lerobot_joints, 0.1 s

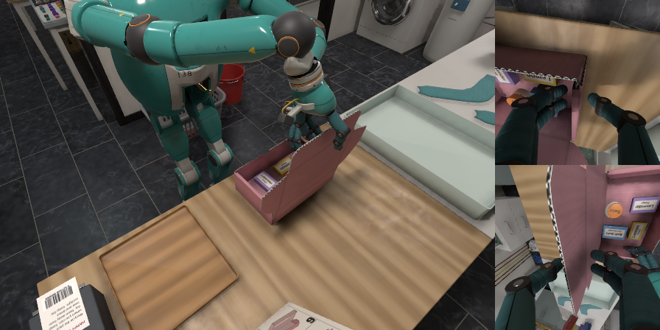R joints 108 22 -61 33 87 -78 -149, 693 -1 1063, 29 27 -92, -95 1 -30, 39, tips 0 -29 146, 12 27 147, -12 27 147. L joints 64 44 -48 99 52 -81 -29, 555 122 856, 37 -13 -92, 0 99 -14, 29, tips 0 24 146, 12 -23 147, -12 -23 147. Torso joints 465. Base. Camera 932 -398 1480, -52 40 -75, 63 78 -2
{"right_j1.pos": 108.4, "right_j2.pos": 21.7, "right_j3.pos": -61.5, "right_j4.pos": 32.6, "right_j5.pos": 86.7, "right_j6.pos": -78.3, "right_j7.pos": -148.6, "right_grip.pos": 31, "right_thumb_x.pos": 0.0, "right_thumb_y.pos": -28.7, "right_thumb_z.pos": 145.9, "right_index_x.pos": 11.5, "right_index_y.pos": 27.3, "right_index_z.pos": 146.6, "right_middle_x.pos": -11.5, "right_middle_y.pos": 27.5, "right_middle_z.pos": 146.6, "left_j1.pos": 64.0, "left_j2.pos": 44.1, "left_j3.pos": -48.5, "left_j4.pos": 99.2, "left_j5.pos": 52.1, "left_j6.pos": -81.1, "left_j7.pos": -29.1, "left_grip.pos": 23, "left_thumb_x.pos": 0.0, "left_thumb_y.pos": 23.9, "left_thumb_z.pos": 145.7, "left_index_x.pos": 11.5, "left_index_y.pos": -22.7, "left_index_z.pos": 146.9, "left_middle_x.pos": -11.5, "left_middle_y.pos": -22.5, "left_middle_z.pos": 146.7, "t1.pos": 464.9, "forward.pos": 0.0, "left.pos": 0.0, "turn_left.pos": 0.0}

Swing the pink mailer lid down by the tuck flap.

{"right_j1.pos": 108.3, "right_j2.pos": 21.8, "right_j3.pos": -61.5, "right_j4.pos": 32.7, "right_j5.pos": 86.6, "right_j6.pos": -78.4, "right_j7.pos": -148.5, "right_grip.pos": 27, "right_thumb_x.pos": 0.0, "right_thumb_y.pos": -23.7, "right_thumb_z.pos": 145.9, "right_index_x.pos": 11.5, "right_index_y.pos": 23.3, "right_index_z.pos": 146.6, "right_middle_x.pos": -11.5, "right_middle_y.pos": 23.5, "right_middle_z.pos": 146.6, "left_j1.pos": 64.0, "left_j2.pos": 44.1, "left_j3.pos": -48.5, "left_j4.pos": 99.2, "left_j5.pos": 52.1, "left_j6.pos": -81.1, "left_j7.pos": -29.1, "left_grip.pos": 19, "left_thumb_x.pos": 0.0, "left_thumb_y.pos": 18.9, "left_thumb_z.pos": 145.7, "left_index_x.pos": 11.5, "left_index_y.pos": -17.7, "left_index_z.pos": 146.9, "left_middle_x.pos": -11.5, "left_middle_y.pos": -18.5, "left_middle_z.pos": 146.7, "t1.pos": 464.8, "forward.pos": 0.2, "left.pos": 0.0, "turn_left.pos": 0.0}
